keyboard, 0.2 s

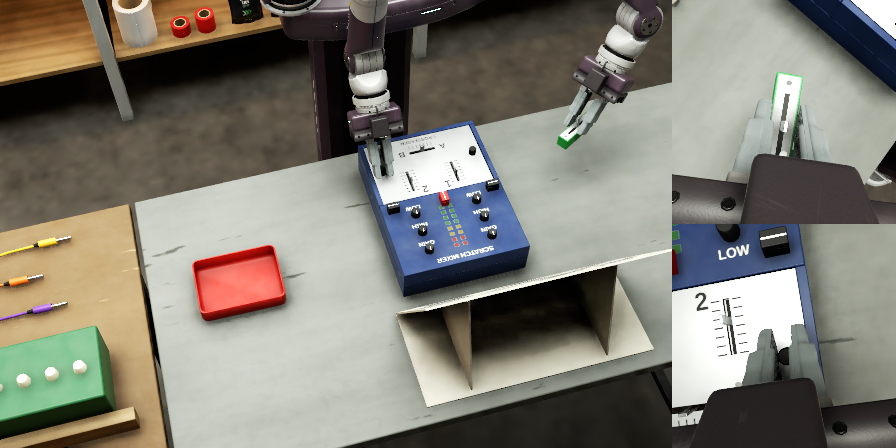R 34 1393 1128, 14 84 -53, -97 0 -25, 13. L 405 1342 1186, -42 82 -40, -70 -1 72, 21. Base. Camera 1492, -3 81 58, 100 4 0

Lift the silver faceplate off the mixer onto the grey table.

R> r1 x13 L> x21
